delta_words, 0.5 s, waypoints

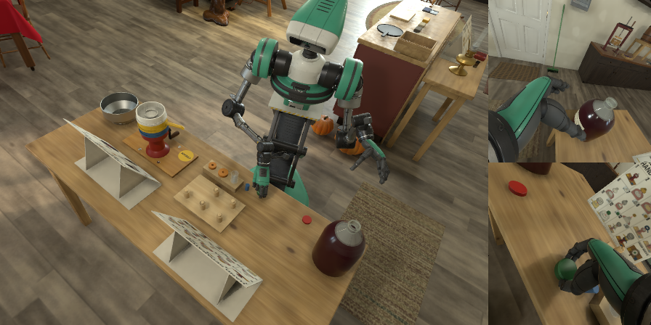R 194 1161 863, 0 100 0, -7 0 -100, 46, tips 15 15 124, 23 76 125, 6 76 125, -9 40 60, -21 40 54. L 554 842 732, -38 59 -71, -88 0 47, 96, tips 15 12 123, 21 -106 124, 4 -106 125, -13 -107 122, -28 -104 102. Base. Camera 1182, 7 74 67, 100 -9 0

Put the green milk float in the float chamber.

R left 11 up 48 near 2 tipaway 0 close 15t501511499i499494499m500493498r499501497l500501497 L right 0 B500500500
